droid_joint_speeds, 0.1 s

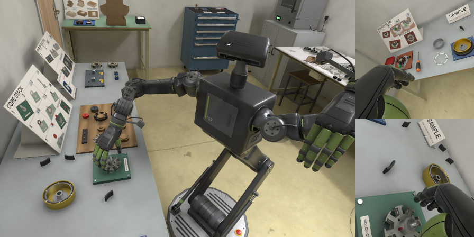R joints 60 56 -58 115 56 -72 33, 498 -212 53, 2 -4 -100, 94 35 1, 91, tips 16 -6 125, 21 100 125, 4 100 125, -13 100 122, -28 98 106. L joints 30 124 17 97 125 -93 15, 282 404 438, 0 0 -100, -100 0 0, 96, tips 15 12 123, 21 -106 124, 4 -106 125, -13 -107 122, -28 -104 102. Torso joints 345. Base. Camera 804 495 774, -57 -60 -56, -76 65 7

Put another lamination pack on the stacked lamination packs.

[0.06, 0.49, 0.27, 0.24, 0.48, -0.07, -0.15, 0.05, 0.000, 0.000, 0.000, 0.000, 0.000, 0.000, 0.000, 0.000, 0.000, 0.000, 0.000, 0.000, 0.000, 0.000, 0.000, 0.00, 0.00, 0.00, 0.00, 0.00, 0.00, 0.00, 0.00, 0.000, 0.000, 0.000, 0.000, 0.000, 0.000, 0.000, 0.000, 0.000, 0.000, 0.000, 0.000, 0.000, 0.000, 0.000, 0.000, 0.000, 0.000, 0.00]
